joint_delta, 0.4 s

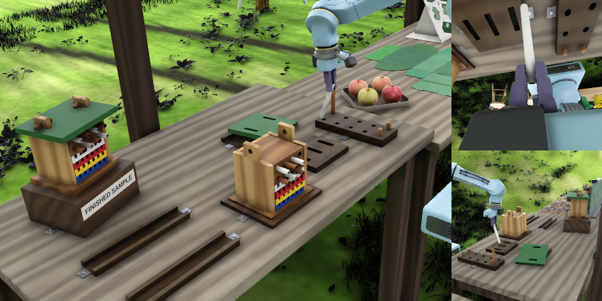R joints 16 30 47 93 -45 87 9, 524 134 188, -12 -1 -99, 0 -100 1, 11. Torso joints 473. Base. Camera -295 1334 771, 64 -60 -47, -71 -70 -8

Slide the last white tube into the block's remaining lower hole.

R454373528683547243737497 B500500500
